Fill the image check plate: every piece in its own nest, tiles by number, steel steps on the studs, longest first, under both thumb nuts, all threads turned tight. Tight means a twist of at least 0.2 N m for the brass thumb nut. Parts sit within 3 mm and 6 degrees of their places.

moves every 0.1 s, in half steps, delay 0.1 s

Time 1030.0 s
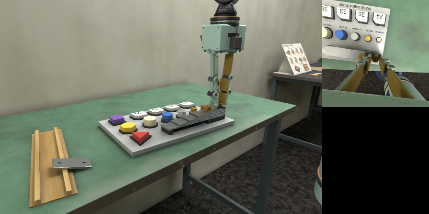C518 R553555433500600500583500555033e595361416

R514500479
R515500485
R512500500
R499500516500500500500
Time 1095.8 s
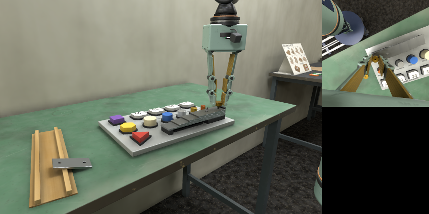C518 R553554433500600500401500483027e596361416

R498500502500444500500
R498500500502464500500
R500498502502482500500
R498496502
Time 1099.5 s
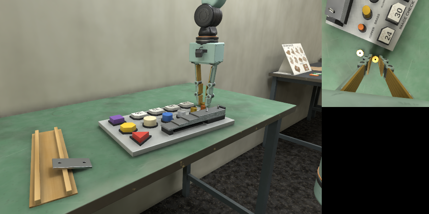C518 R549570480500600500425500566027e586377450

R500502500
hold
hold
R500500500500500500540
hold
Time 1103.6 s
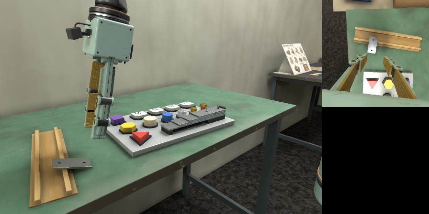C518 R460554372481598490453499588067e556384384

R471532467495502507500
R484536481
R494530491
R498520498
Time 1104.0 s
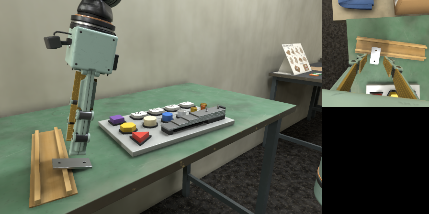C518 R453559363478597489455500589067e551389379

R500512498
hold
R500502500
hold
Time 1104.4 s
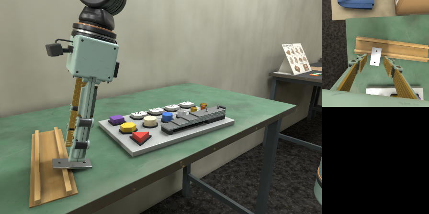C518 R453562363477597488455500589067e549391379

hold
hold
R500504500500500500491
R498510502
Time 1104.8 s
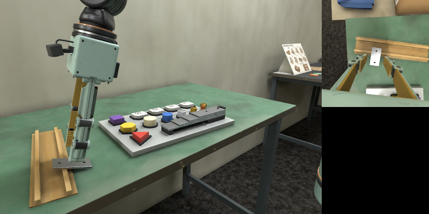C518 R453562363477596488455500589067e549391379

R498520502500500498500
R498528500
R500526500
R500518500
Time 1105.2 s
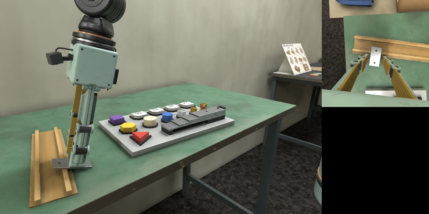C518 R453567363478597488454501589058e547393379

R500510500
R500506500
R500502500
hold
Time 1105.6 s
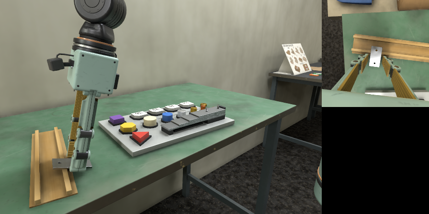C518 R453569363477597488455500589058e545395379

hold
R500500500500500500473
hold
hold
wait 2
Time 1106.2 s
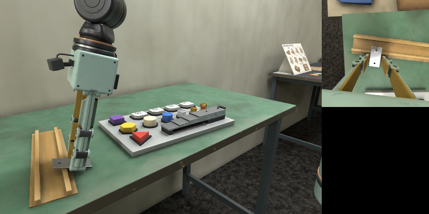C518 R453569363477597488455500589044e545395379

hold
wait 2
R500492500
R505480503
R516456511
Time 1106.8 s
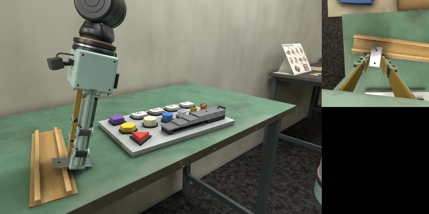C518 R453568363477597488455500589043e546395379

R533436522502500498500
R558424540503498495500
R580426556502496491500
R596446569502496489500
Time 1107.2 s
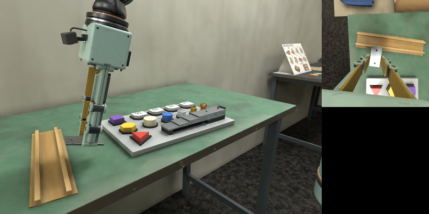C518 R462555369478597489454499589043e555385382

R603466574504496489500
R608486575506496489500
R610492577508496486500
R610498577508496486500
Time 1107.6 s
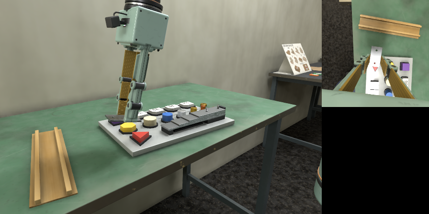C518 R484548385482598490451500587043e570373390

R612500577506496487500
R612502577506496487500
R610502577508496486500
R610500577508496486500
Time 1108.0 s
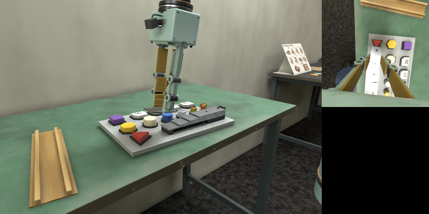C518 R507548401488599492448500585043e581366398

R612500577508498488500
R610500577508496488500
R610502577508496486500
R601502571508496486500
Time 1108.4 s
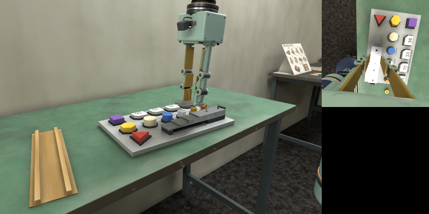C518 R531548418493600496446500584043e592361406

R588502559508498488500
R563504543
R540508527507498493500
R521516514
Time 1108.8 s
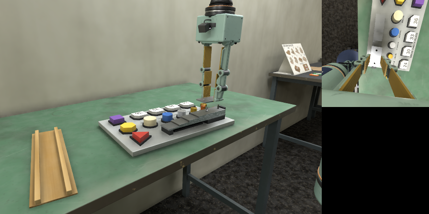C518 R547548429497600498445500583043e599359412

R509520506503500495500
R503516504
R500508500
hold
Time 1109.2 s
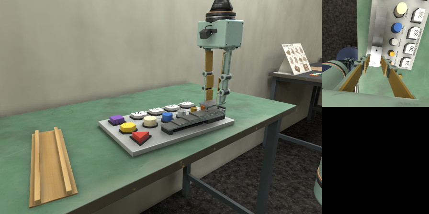C518 R549552430500600500444500583043e596360413

hold
hold
R502502502
R502504502498500500500
R500508500
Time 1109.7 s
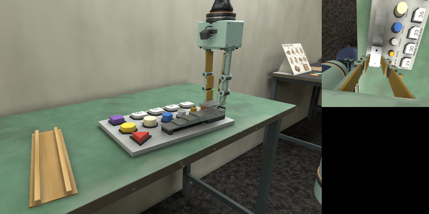C518 R549552430500600500444500583043e596360413

R500510500
R500508500500498502500
R500506500
hold
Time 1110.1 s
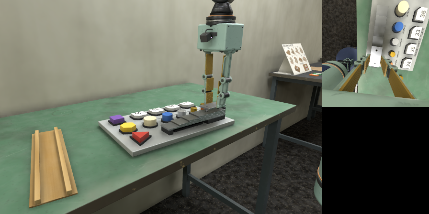C518 R549554430499600499443500582043e594361414

R500502500
hold
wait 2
R500504500
R500508500
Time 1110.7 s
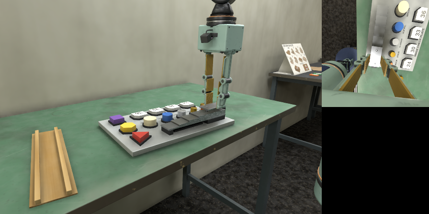C518 R549555430499600499443500582043e593362415

R500510500
R500508500
R500506500
R500504500
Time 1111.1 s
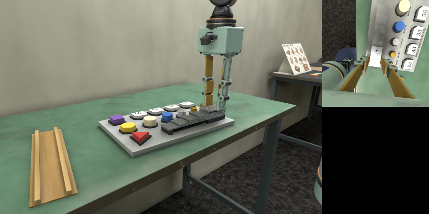C518 R549557430499600499443500582043e592363415

hold
hold
R500500500
hold
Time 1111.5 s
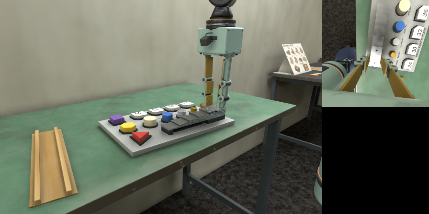C518 R549557430499600499443500582043e591363415

hold
hold
hold
hold
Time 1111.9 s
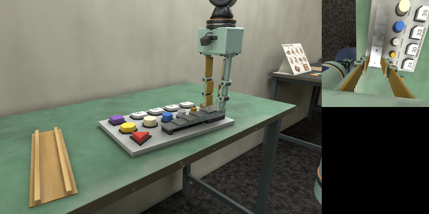C518 R549557430499600499443500582043e591363415

hold
hold
R500500500500500500511
hold
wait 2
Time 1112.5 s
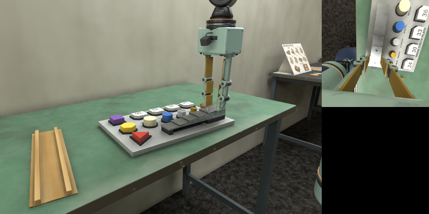C518 R549557430499600499443500582051e591363415

R500498500
R500494500
R503486504
R505472515
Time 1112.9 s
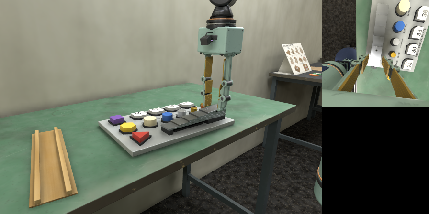C518 R549556430499600499443500582055e592363415

R508462531
R517468556
R521482581
R525492599502502498500
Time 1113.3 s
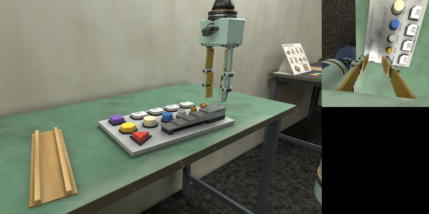C518 R551550437499600499443500582055e600359417

R528500605
R528514596504500497500
R523528581
R516546554
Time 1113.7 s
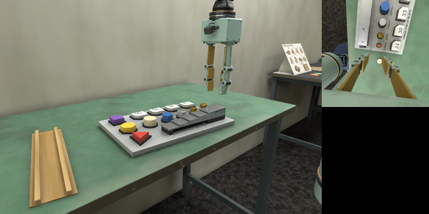C518 R557550458499600498444501583055e603361429

R508556533
R505550515
R501534506
R500518502
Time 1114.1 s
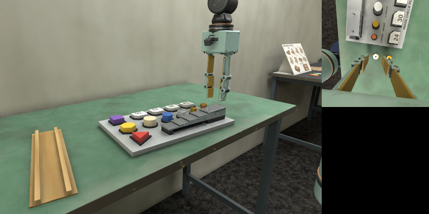C518 R559560466500600498444501583055e597367439

R500510500
hold
hold
hold
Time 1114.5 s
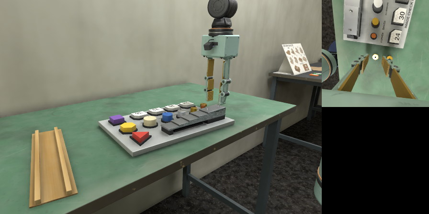C518 R559562466500600500444500583055e594368440

R502506500500500500487
R500512500
R500524500
R500532500
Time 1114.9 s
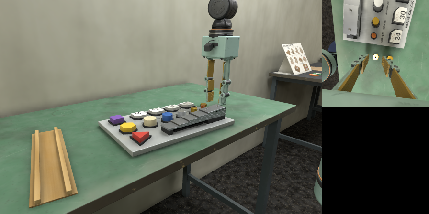C518 R559564466500600500444500583054e593369441

R500532500
R500524500
R500512500
R500506500
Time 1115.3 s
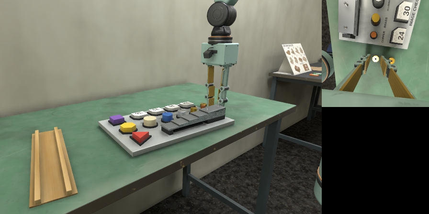C518 R559570466500600499444500583042e589373445

R500502500
hold
hold
hold
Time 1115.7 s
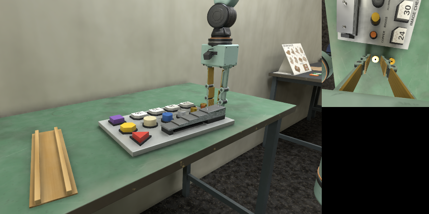C518 R559571466500600500444500583042e588374445

R500500500500500500473
hold
hold
hold
hold
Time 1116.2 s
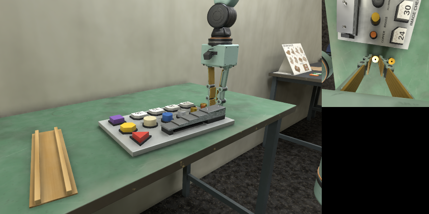C518 R559571466500600500444500583027e588374445

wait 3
R500490498
R497474494
R492454481500496500500
R483436463500492500500
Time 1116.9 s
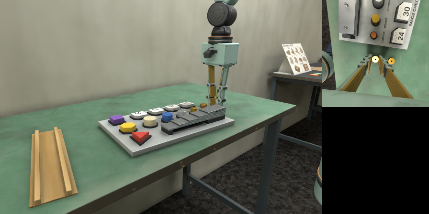C518 R559568466500600500444500583026e590372443

R474428438500488498500
R466428415500484498500
R458442398498482498500
R455462390496482501500
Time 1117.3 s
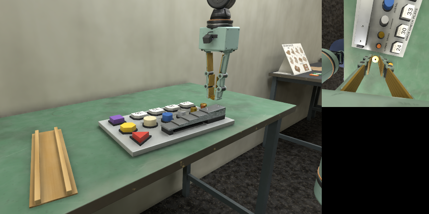C518 R553554453500600502437499577026e597362427

R454482397494482501500
R463492409494482501500
R473500432492486501500
R483506454492492501500
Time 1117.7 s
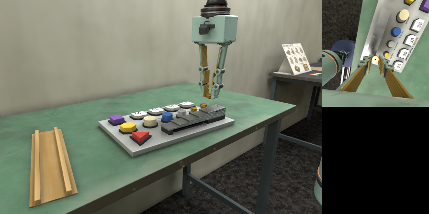C518 R544548432501600503427498568026e597359412

R489512476494496501500
R496516489
R499518494
R500512498
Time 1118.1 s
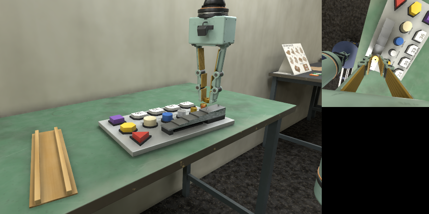C518 R542550426500600501424500565026e594361410

R500504500
hold
R500502500
hold
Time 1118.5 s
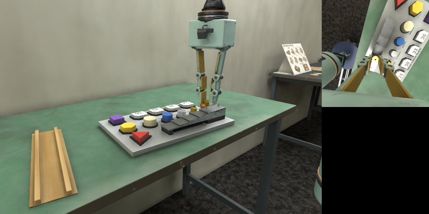C518 R542552425500600500424500565026e592361410

hold
R500498500
hold
R500500500
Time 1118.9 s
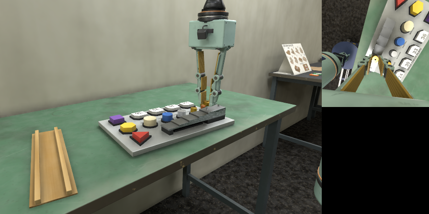C518 R542552425500600500424500565026e592362410

R500502500
R500504500
R500508500
R500510500
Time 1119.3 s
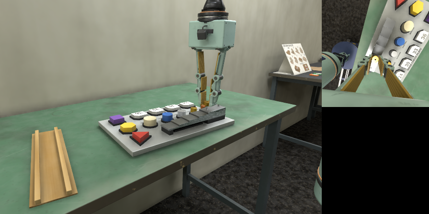C518 R542552425500600500424500565026e592362410

R500510500
R500508500
R500508500
R500506500
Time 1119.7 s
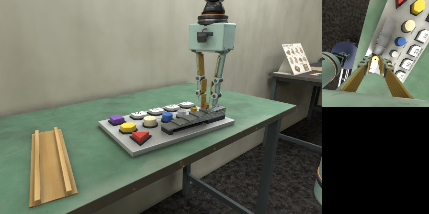C518 R542554425500600500424500565026e590363411

hold
hold
hold
R500502500500512500500
